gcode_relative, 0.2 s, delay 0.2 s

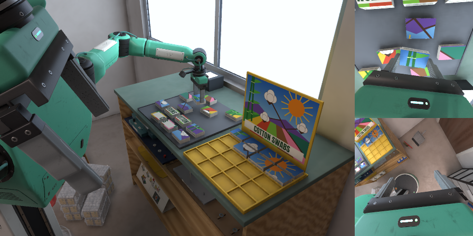R 408 -297 521, 35 19 -92, 30 -95 -8, 110. L 432 703 71, -1 1 -100, -45 89 1, 74. Base. Camera 537 -505 673, -15 84 -51, 99 15 -5

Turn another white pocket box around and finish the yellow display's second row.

T1 G91 G1 X0.3 Y-0.2 Z-0.1
T2 G91 G1 X16.6 Y-32.1 Z0.6 A0.9 B0.6 C-18.9 S72.0
